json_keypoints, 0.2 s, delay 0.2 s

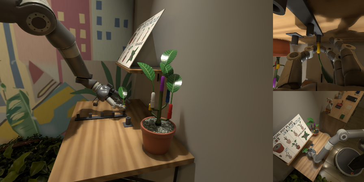R 564 592 61, 82 -3 -57, 3 100 -1, 5, tips 0 -15 175, 30 44 187, 0 13 178, -30 44 188. Camera 639 -162 368, 0 96 -26, 100 1 5
{"arm": {"points": [465.4, 594.9, 129.9, 563.2, 579.0, 61.1, 563.9, 604.2, 61.0], "thumb": [0.0, -15.5, 174.6], "index": [30.3, 43.6, 186.7], "middle": [0.0, 13.0, 177.5], "ring": [-30.3, 44.3, 187.7]}}

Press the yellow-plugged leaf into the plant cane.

{"arm": {"points": [472.1, 558.4, 168.6, 569.6, 546.5, 98.8, 569.9, 566.5, 98.7], "thumb": [0.0, 15.4, 157.0], "index": [30.3, 43.1, 186.7], "middle": [0.0, -35.2, 143.6], "ring": [-30.3, 43.7, 187.7]}}
